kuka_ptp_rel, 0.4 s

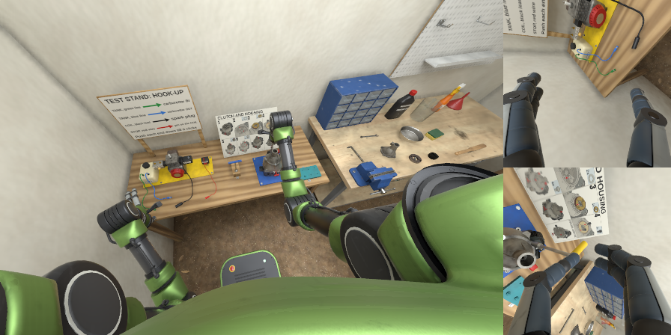R joints 1 20 98 -3 -105 11, 701 -258 1185, 79 -17 -59, 58 -13 81, 22, tips 0 -20 145, 12 19 147, -12 19 146. L joints 26 -15 135 0 -109 0, 424 385 1148, 69 33 -65, -58 -28 -76, 126, tips 0 75 145, 12 -74 147, -12 -74 147. Torso joints 842. Base. Head -12 58. Camera 100 -14 1834, 52 -11 -85, -21 -98 0

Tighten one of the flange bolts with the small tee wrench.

R: PTP_REL {A1 12.36, A2 8.72, A3 -13.51, A4 12.35, A5 -2.63, A6 -55.37}
R: GRIP(21.5)
